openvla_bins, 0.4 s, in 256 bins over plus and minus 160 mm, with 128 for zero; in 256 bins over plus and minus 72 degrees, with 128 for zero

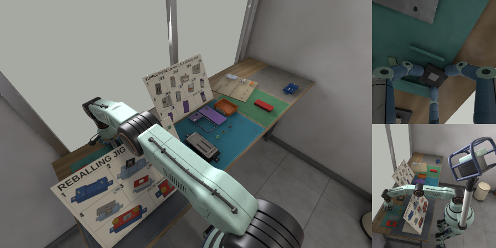R -377 106 886, 0 69 73, -56 -60 57, 44, tips 0 -29 133, 26 15 133, -26 15 133. Base. Camera 720, 0 -69 -72

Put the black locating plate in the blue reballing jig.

128 125 125 128 128 128 45 128 134 125 120 124 123 135 124 123 128 128 128
